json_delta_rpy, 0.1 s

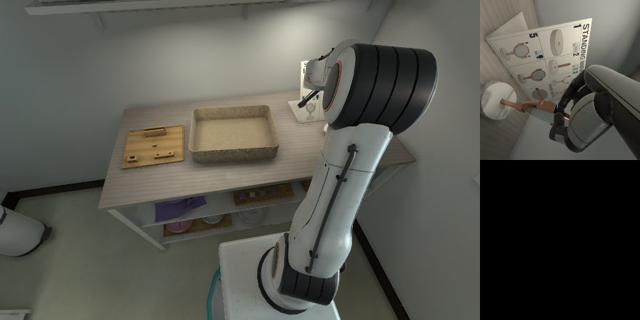R 645 -407 1018, -14 -80 -58, 99 -15 -3, 2, tips 24 50 154, 26 83 156, 9 63 92, -14 60 82, -31 59 74. Base. Camera 14 143 1526, 59 -10 -80, -16 -99 0

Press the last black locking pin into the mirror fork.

{"arm": {"position": {"x": -0.1, "y": 1.0, "z": 1.0}, "rotation": {"roll": -3.1, "pitch": -0.1, "yaw": 0.1}, "grip": 0.00}}
